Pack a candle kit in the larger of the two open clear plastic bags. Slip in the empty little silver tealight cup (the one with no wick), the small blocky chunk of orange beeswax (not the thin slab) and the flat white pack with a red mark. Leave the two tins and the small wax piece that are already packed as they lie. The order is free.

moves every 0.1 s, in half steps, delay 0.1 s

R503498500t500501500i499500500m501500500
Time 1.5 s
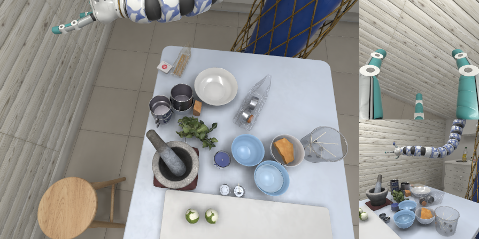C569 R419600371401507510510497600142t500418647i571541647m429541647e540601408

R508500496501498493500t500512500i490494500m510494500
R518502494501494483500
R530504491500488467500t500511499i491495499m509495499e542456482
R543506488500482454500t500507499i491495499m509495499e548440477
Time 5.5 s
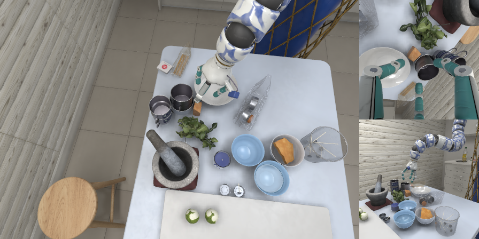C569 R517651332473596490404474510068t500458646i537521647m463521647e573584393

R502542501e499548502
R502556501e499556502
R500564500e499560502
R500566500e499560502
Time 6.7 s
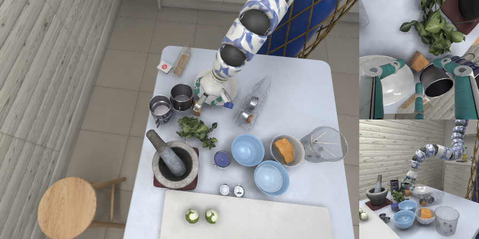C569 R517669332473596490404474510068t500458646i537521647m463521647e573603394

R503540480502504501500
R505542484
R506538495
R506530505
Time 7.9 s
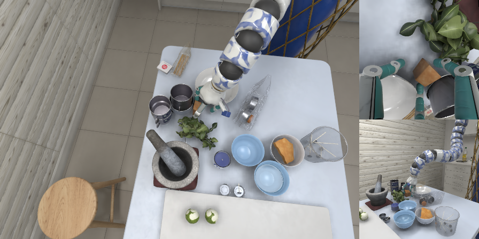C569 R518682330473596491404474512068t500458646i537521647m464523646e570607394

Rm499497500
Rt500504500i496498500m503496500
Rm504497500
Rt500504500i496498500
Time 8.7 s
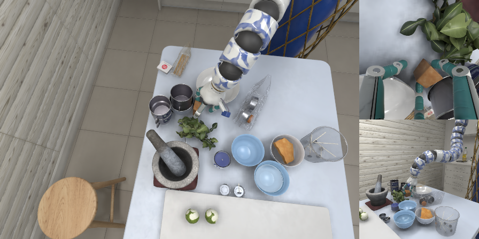C569 R518683330473596491404474512058t500464646i532519647m467519647e570608394

Rt500504499i492496498m508495498
Rt500506499i490496498m509495498
hold
Rm509496498
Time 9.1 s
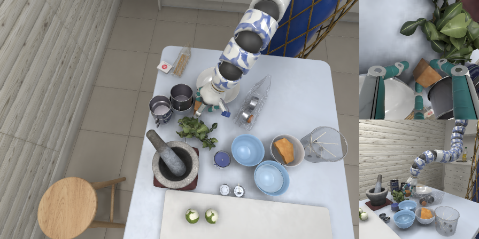C569 R518682330473596491404474512052t500468645i531515646m468517646e570608394

R502494501t500496501i498502500m502500500
R502488501i498503501m503500501
R502474501
R501458498i497502500m505500500
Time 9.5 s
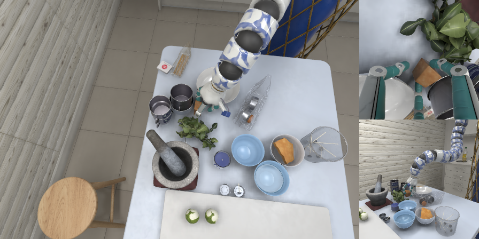C569 R518682330473596491404474512054t500467646i532516647m468517647e570607394

R501440498i496501499
R500424497i495501499m506500499e511472489
R497414498i495500499
R497414498i494500499m506499498
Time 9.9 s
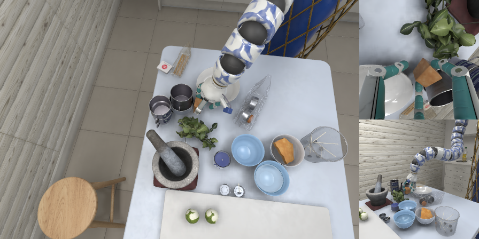C569 R518673330473596491404474512055t500466646i532518647m468518648e572604393

R498428499i494499499m507499498
R498444499i493499499
R500468500m507499498
Ri492498498m508499498
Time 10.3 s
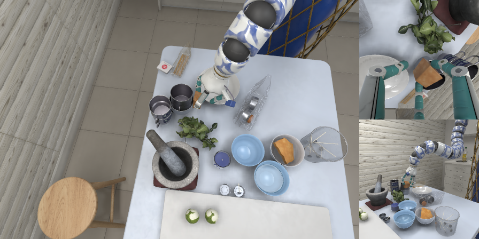C569 R517660330473596490404474512055t500466646i532518647m469518647e574598391

hold
Rm508498498
Ri491498498m509498498
hold
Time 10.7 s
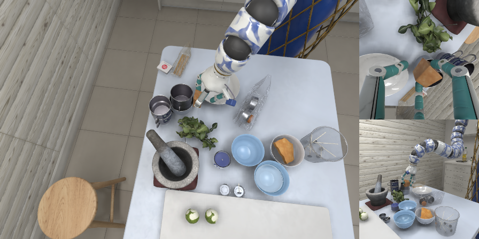C569 R517659330473596491404474512054t500466646i531518647m469517647e574597390

Re496508502
Ri490498498m510498498e491516505
Re485520506
Re482522506
Ri489498498m511498498e481520508
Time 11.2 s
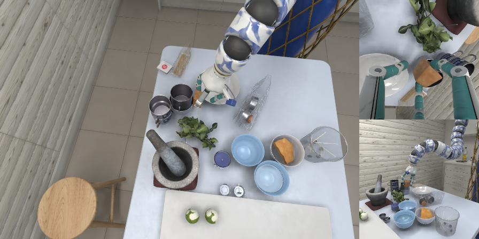C569 R517659330473596491404474512054t500466646i531517647m469517647e572599391

Re478520508
Re478518508
Ri489498497m512498497e475518509
Ri488498497e475518509
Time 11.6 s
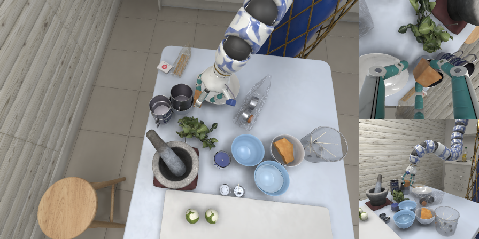C569 R517659330473596491404474512054t500466646i531517647m469517647e569603392

Rm513497497e473516509
R506498502i488499497
R515494504490496500500
R529492508480492497500m514497496
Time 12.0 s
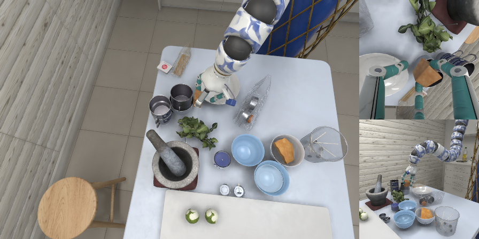C569 R517659330473596491404474512053t500466646i531517647m469517647e565605394

R547490514468486495500i487499497
R561486519461482495500
R576486523458480495500m514497496
R590484524455478496500m515497496e569534622
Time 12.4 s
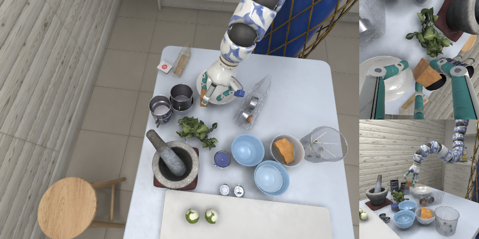C569 R524657331477594475403478509053t500466646i531517647m469517647e571609405

R602484529458476495500i486499496
R616482530464472497500
R627486533472472501500
R631488531479472504500m516498495
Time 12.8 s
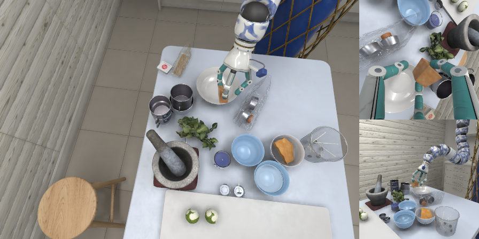C569 R540654335485585450402482500053t500466646i531517647m469517647e583614425

R635494532482474506500i485500496
R630494528481476508500
R625500529479478511500e537526602
R603504524479482511500m517498495e518530595
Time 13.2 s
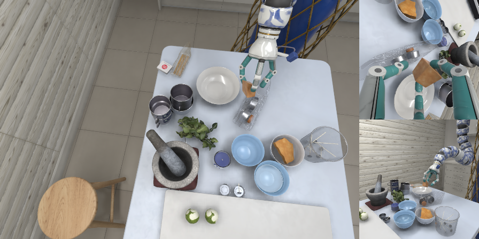C569 R562652340491578439403479487053t500466646i531517647m469517646e594616441

R578504517480486510500i484499496e498530577
R545502510e495518549
Rm517498496e493510525
R507500501i483499496
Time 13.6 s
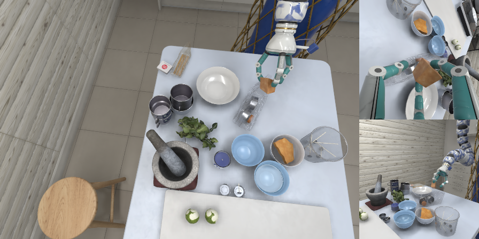C569 R577653343492571430406471482053t500466646i531517647m469517646e596621455

Rm518498496
Ri483498496
Rm519497495
hold
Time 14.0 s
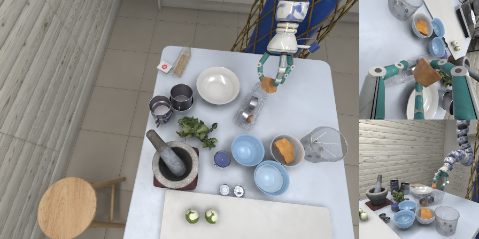C569 R577653343492570429406471481054t500466646i531518647m469518647e596621456

R501500498i482498496
R501502498
hold
R501502498i482497495m520497494
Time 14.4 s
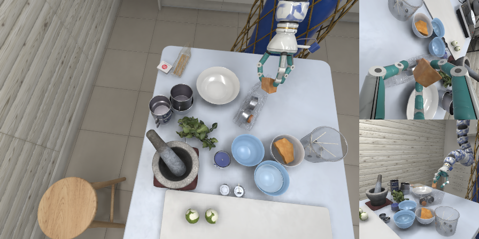C569 R577653343492570429406471481054t500466646i531518647m469517647e596621456

hold
Rm520496494
Ri481497494
hold
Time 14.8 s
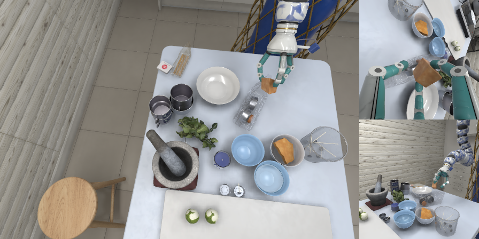C569 R577653343492570429406471481053t500466646i531518647m469517647e596621455

R499502502500498500500m521496494
R495504506500494500500e498500506
R494510508500494497500i481497494e493504509
R495520506e489510511
